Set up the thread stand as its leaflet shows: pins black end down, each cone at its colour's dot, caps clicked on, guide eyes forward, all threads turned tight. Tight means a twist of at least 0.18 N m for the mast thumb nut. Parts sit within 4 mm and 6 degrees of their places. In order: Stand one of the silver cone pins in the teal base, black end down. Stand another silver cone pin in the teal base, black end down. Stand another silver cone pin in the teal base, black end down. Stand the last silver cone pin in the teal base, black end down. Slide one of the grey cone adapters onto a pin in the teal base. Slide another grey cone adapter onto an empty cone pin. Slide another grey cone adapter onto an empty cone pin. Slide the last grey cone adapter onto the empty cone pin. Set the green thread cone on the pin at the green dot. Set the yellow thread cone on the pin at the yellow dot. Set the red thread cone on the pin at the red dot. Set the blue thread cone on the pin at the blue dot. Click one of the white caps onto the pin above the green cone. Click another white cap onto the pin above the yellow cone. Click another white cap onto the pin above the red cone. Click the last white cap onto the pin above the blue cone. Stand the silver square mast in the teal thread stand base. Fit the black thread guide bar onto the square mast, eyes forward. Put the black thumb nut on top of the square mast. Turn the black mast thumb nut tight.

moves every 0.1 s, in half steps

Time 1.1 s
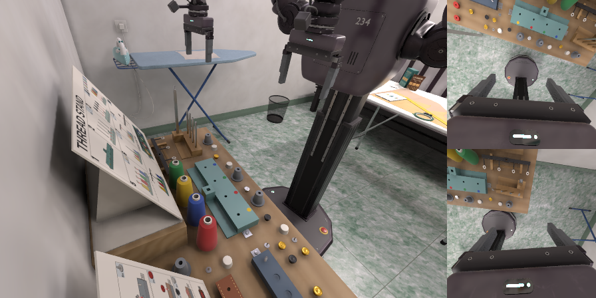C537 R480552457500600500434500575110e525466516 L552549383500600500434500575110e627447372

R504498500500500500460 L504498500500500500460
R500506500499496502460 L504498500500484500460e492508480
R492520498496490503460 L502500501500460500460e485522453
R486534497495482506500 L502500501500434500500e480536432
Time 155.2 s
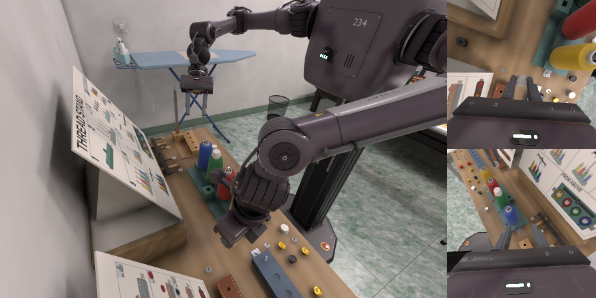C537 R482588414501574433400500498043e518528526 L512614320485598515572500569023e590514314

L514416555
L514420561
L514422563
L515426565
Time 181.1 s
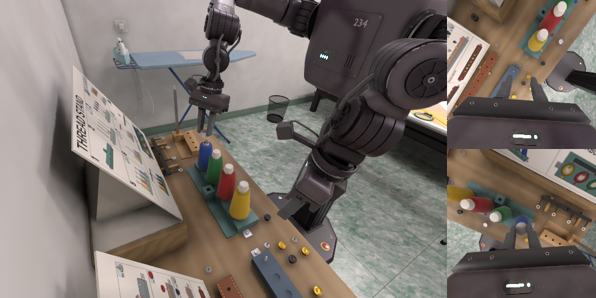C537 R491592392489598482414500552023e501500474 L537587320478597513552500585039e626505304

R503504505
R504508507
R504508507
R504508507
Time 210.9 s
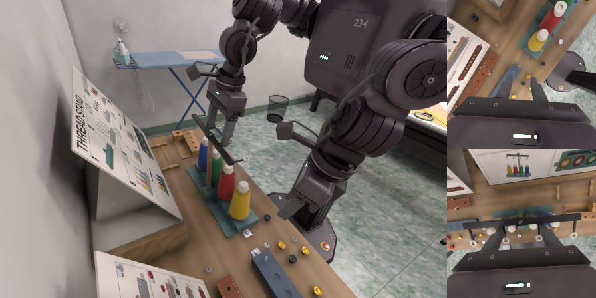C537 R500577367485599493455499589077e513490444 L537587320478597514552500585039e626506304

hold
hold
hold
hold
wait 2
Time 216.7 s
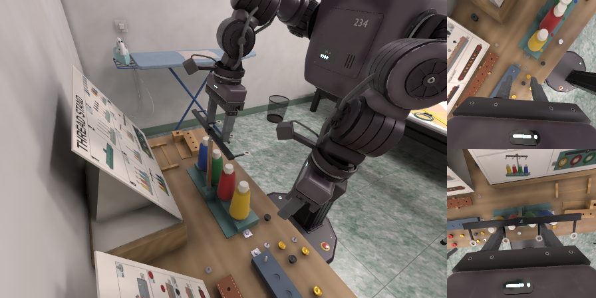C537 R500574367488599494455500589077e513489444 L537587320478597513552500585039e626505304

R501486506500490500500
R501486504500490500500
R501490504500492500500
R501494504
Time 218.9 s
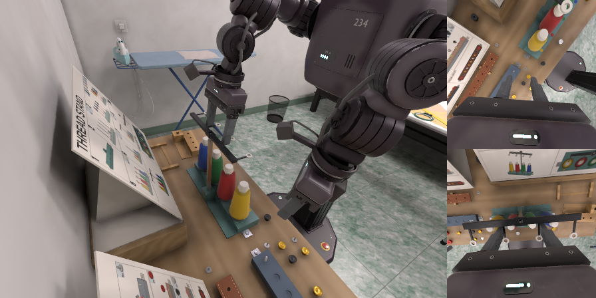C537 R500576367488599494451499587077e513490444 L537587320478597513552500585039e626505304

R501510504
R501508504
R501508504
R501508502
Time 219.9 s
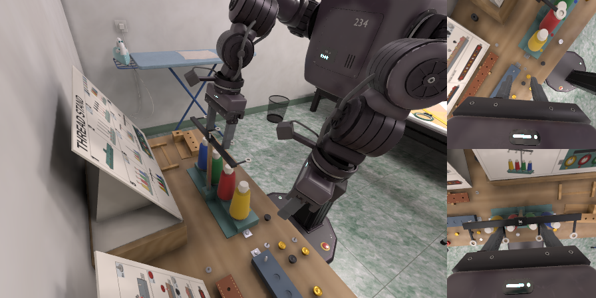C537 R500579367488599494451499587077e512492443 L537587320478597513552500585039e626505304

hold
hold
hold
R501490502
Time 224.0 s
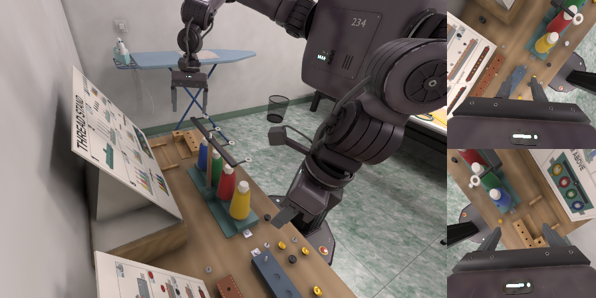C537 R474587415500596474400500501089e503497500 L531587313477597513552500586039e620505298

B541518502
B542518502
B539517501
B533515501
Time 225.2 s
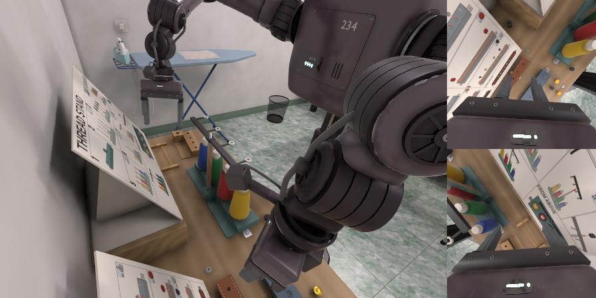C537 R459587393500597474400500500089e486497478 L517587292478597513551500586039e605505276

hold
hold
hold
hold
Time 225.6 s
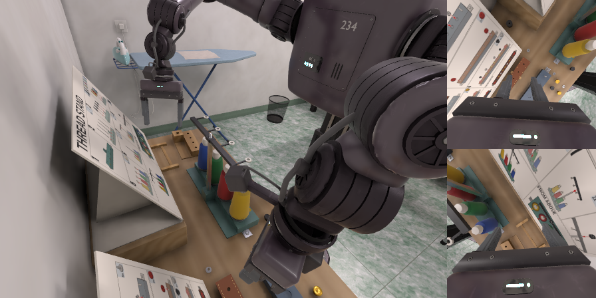C537 R459587393500597474400500500089e486497478 L517587292477597513551500586039e605505276

L483500512498502500493
L459504523496502499500
L438506534495504497500
L423508543493508496500
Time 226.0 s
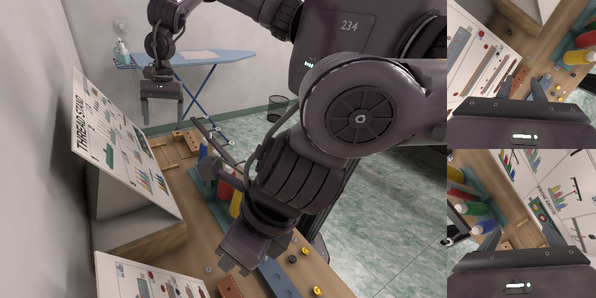C537 R459587393500597474400500500089e486497477 L506589297480597511553502585033e595504277

L414510547488508497500
L414514547486508497500e387492542
L415520543488508497500e390496551
L419530536490508498500
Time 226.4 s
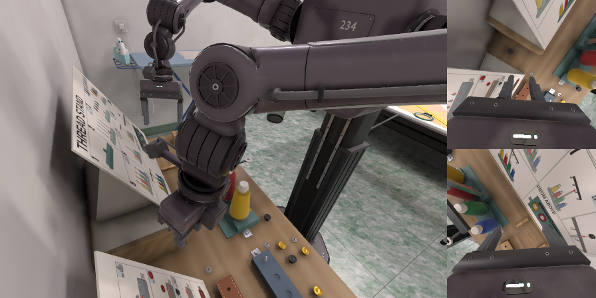C537 R459587393500597474400500500089e486497478 L487593306483598504559507581032e571503286

L435544523490508500500
L450556510492506500500
L464572495
L473582485
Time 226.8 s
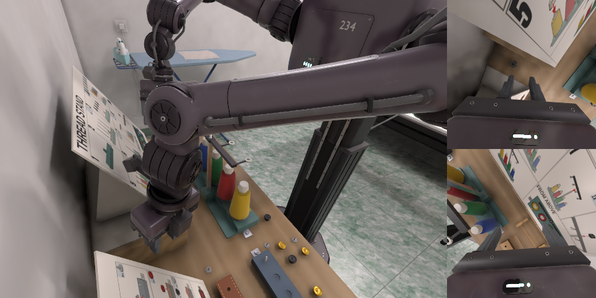C537 R459587393500596474400500500089e486497478 L476607308484599500562510578032e557509295

L480582483
L483570485
L488548491
L493528494
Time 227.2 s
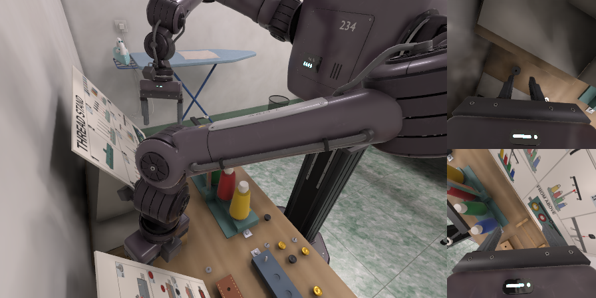C537 R459587393500597474400500500089e486497478 L471621305484599500562510578032e551519300

L499514498
L502506499e487500511
L502502499e489500510
L502500499
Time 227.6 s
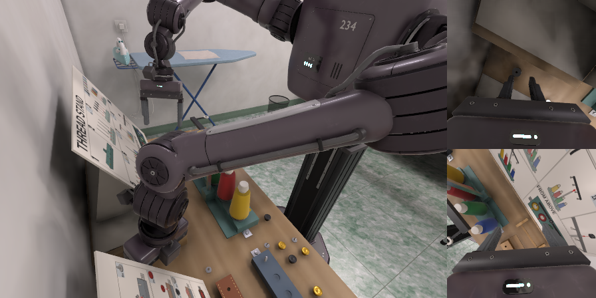C537 R459587393500596474400500500089e486497478 L471622305484599500562510578032e550520301

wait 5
L504498499
hold
L504498499
hold
hold
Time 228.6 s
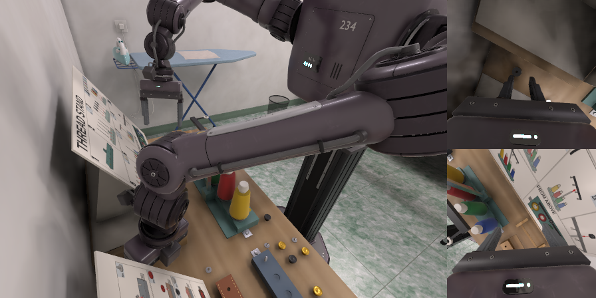C537 R459587393500596474400500500089e486497478 L471622305484599500562510578032e550520301

L497514495
L492530492498502500500
L489538493
L489534493
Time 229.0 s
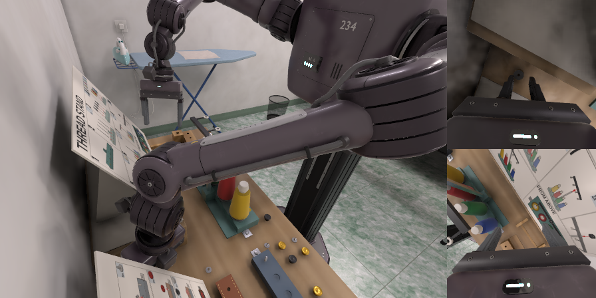C537 R459587393500597474400500500089e486497478 L469628304484599499562511577032e548524305

L493530494
L497524495
L500512498
hold
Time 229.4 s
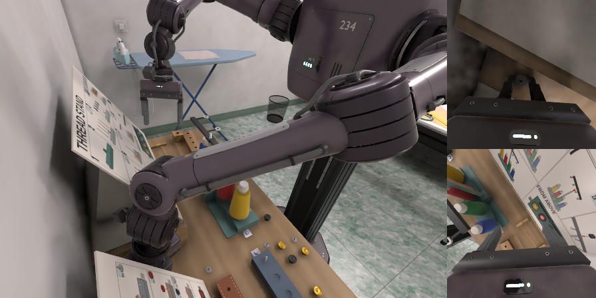C537 R459587393500596474400500500089e486497478 L467633303484599499562511577032e546529309

L504498499
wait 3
L504498501500500500468
hold
hold
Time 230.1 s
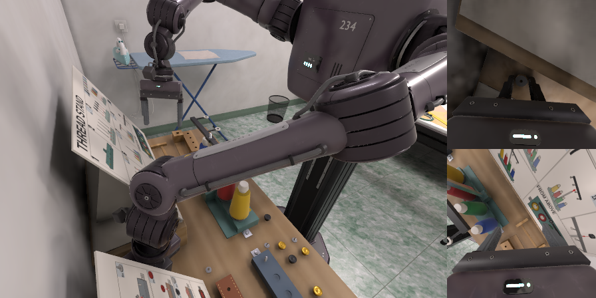C537 R459587393500596474400500500089e486497478 L467633303484599499562511577032e545529309

L504498499
hold
hold
L508488502
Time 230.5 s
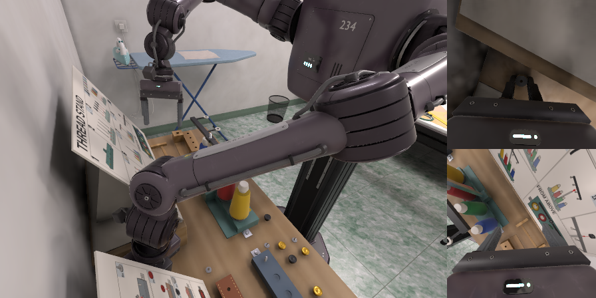C537 R459587393500596474400500500089e486497478 L467633303484599499562511577025e545529309

L513472505
L517458506
L518448509
L520446509
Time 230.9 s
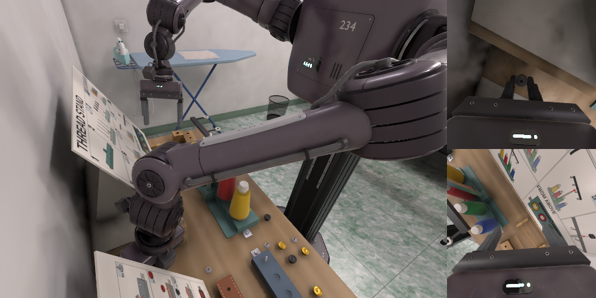C537 R459587393500596474400500500089e486497478 L470625304484599499562511577025e549523303

L520446509
L521446507e513466483
L518444509e512464484
L520446509e514466487
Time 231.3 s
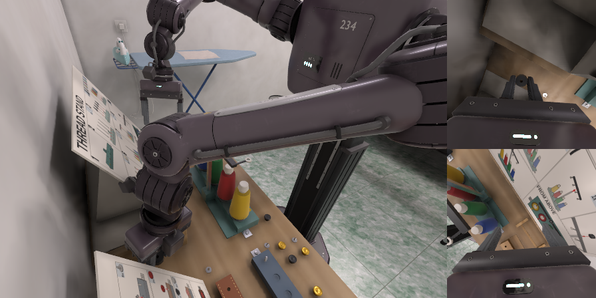C537 R459587393500596474400500500089e486497478 L473614306484599499562511577025e553514298

L520446509
L520444509
L519444513500504500500
L523438524500508500500
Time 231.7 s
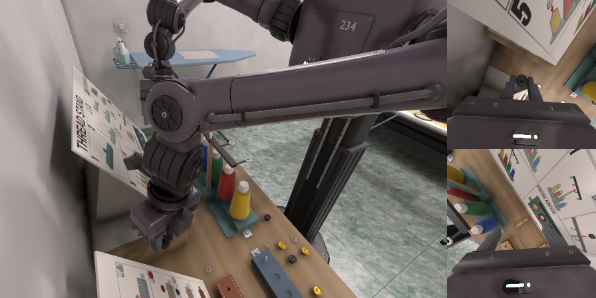C537 R459587393500596474400500500089e486497478 L477602308483599499563511577025e558507294

L527430542500514500500
L529426559500520500500
L528428569500524498500e504456509
L526432577500526498500
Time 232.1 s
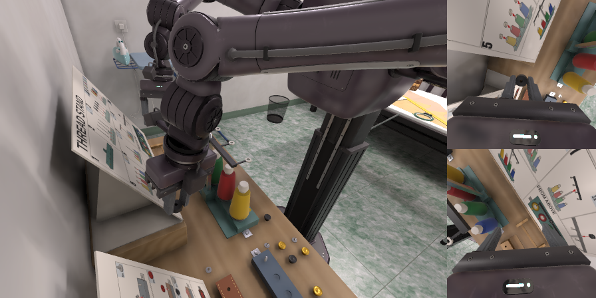C537 R459587393500597474400500500089e486497478 L483586320483599501573511567025e561498293

L527436581500528498500
L527440583502528500500
L527442583502530500500
L526444585500530500500e490454533
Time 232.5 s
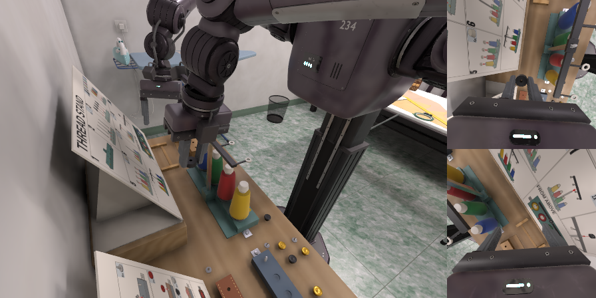C537 R459587393500597474400500500089e486497478 L488573338484599505586511550025e561491296

L526446587500528500500e490446541
L526452587500524500500e487460538
L524460584500522498500e483474535
L521476571500518498500
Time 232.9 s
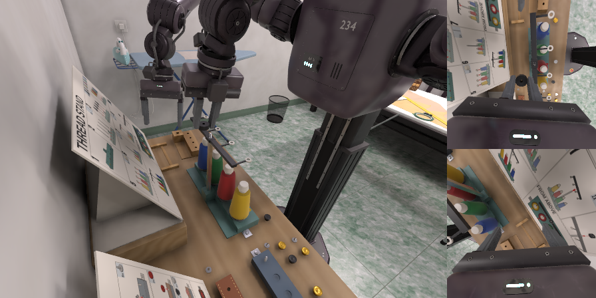C537 R459587393500596474400500500089e486497478 L493562357486599507594511532025e559481304

L519496556500514500500
L513510538502510500500
L509522521502506500500
L506520508
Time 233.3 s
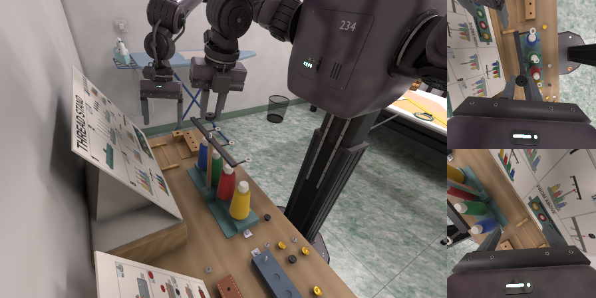C537 R459587393500596474400500500089e486497477 L495564366487599509596511525025e556482308

L504510501500502500500
hold
hold
L504498499
hold
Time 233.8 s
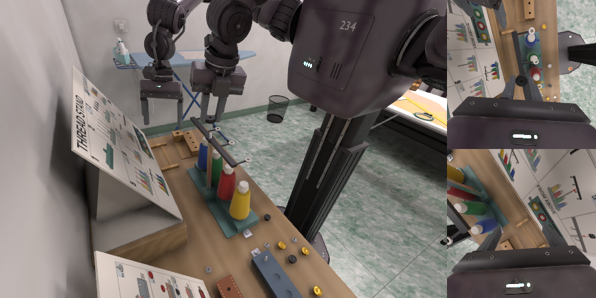C537 R459587393500596474400500500089e486497478 L496565367487599509597510524025e556483308

hold
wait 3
L502500499
L505504497
L505510495
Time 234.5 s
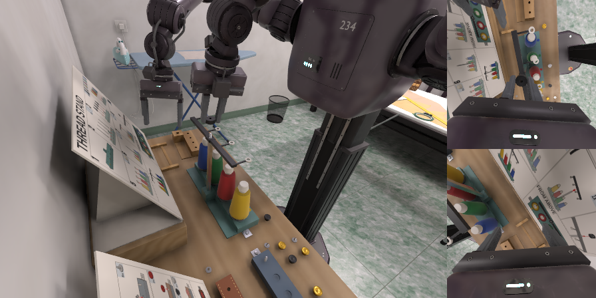C537 R459587393500596474400500500089e486497478 L496566366487599509597510524025e556483307

L505510495
L503510495
L503510495
L505508495
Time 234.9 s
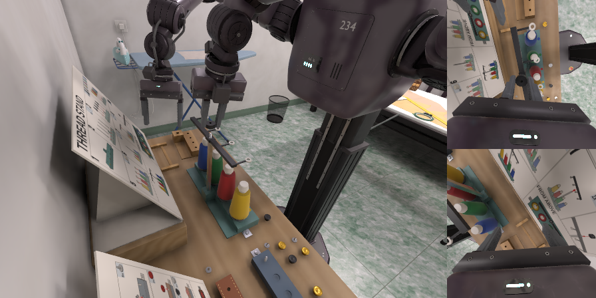C537 R459587393500596474400500500089e486497478 L496569365487599509597510524025e555484307

L505508495500500498500
L505508495
L503510497
L503510497
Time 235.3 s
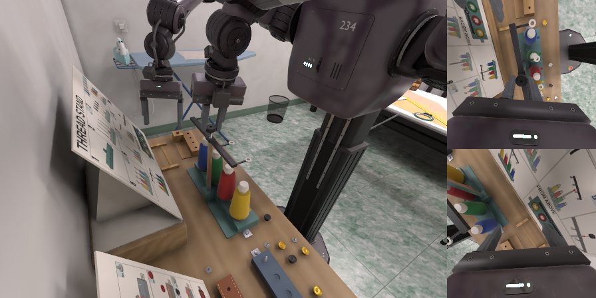C537 R459587393500596474400500500089e486497478 L496571365488599509597509524025e555485306

L503510497
L504508499
L504508499
L504510499
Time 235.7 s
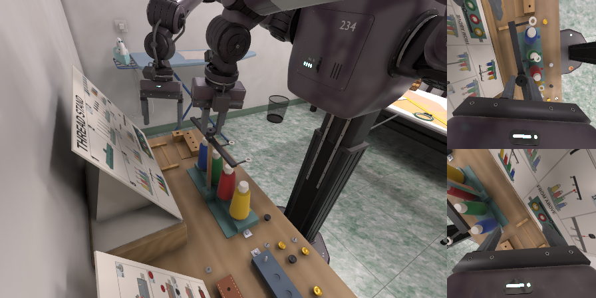C537 R459587393500596474400500500089e486497478 L496573364488599509597509524025e555486306

hold
L502502499
hold
hold
L502500500500500500511
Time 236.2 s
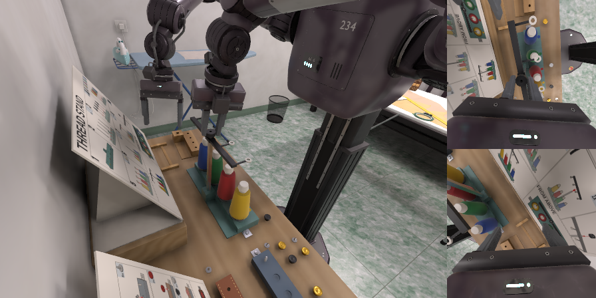C537 R459587393500596474400500500089e486497478 L496574364488599509597509524025e555487306

hold
hold
hold
L504498499
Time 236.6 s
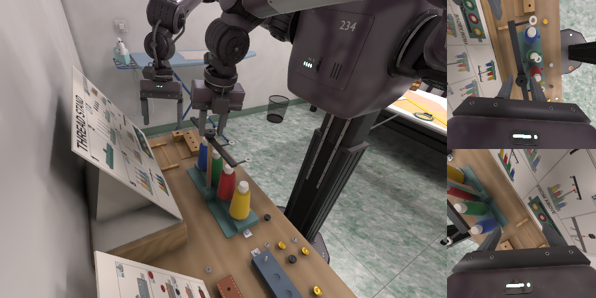C537 R459587393500596474400500500089e486497478 L496574364488599509597509524036e554487306

L504498499499500498500
L504498499493500494500
L502500499492500490500
L502500500493500488500
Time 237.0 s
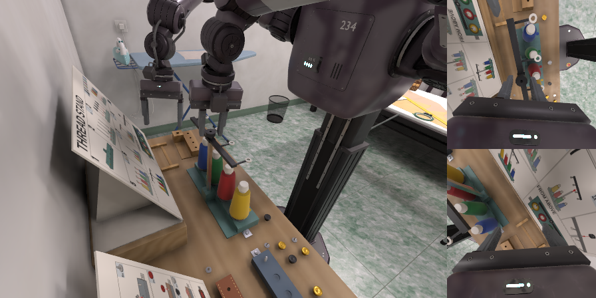C537 R459587393500596474400500500089e486497478 L496574364494600505597504524036e552486309

L504500501492500490500e483486537
L504500499492500492500
L504500499495500495500
Le495494513
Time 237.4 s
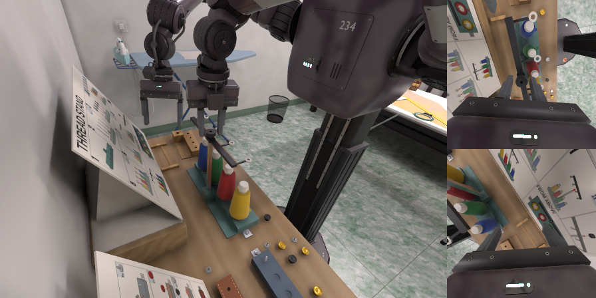C537 R459587393500596474400500500089e486497478 L496574365500600500597500523036e549484315

hold
hold
hold
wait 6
L502498499500500500494
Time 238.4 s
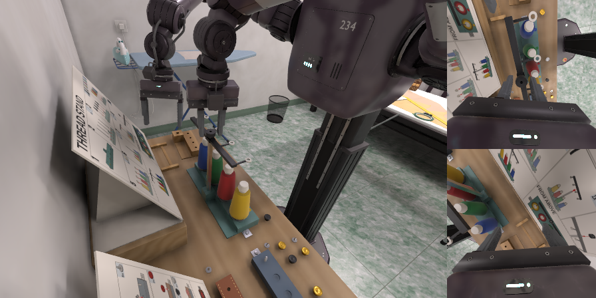C537 R459587393500596474400500500089e486497478 L496575365500600500597500523036e550483316

hold
hold
hold
L504498499500500500494
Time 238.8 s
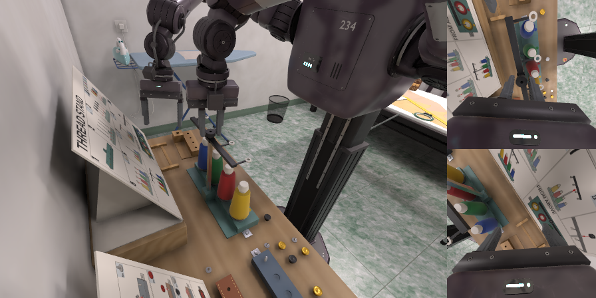C537 R459587393500596474400500500089e486497478 L496574364500600500597500523030e549483316

L504498499500500500494
L504498499500500500494
hold
L502500499500506502500
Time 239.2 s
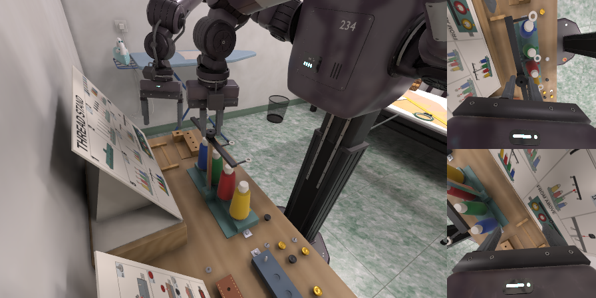C537 R459587393500596474400500500089e486497478 L496574364500600500597500523025e550483316

L502500499500528500494
L502500499500554500500
L502500499500580500500
L504500499500596500500
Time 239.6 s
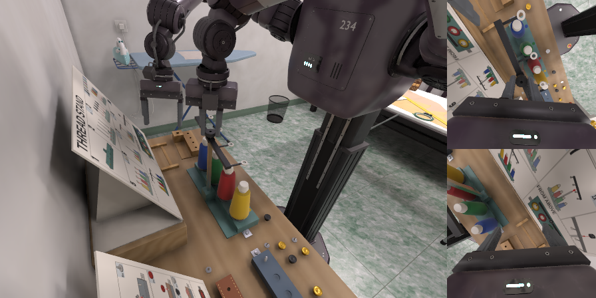C537 R459587393500596474400500500089e486497478 L496574364500600500599500485025e550481317

L504500499500604502500e507472520
L502500499500604502500
L502500499500604500500
L502500499500604500500
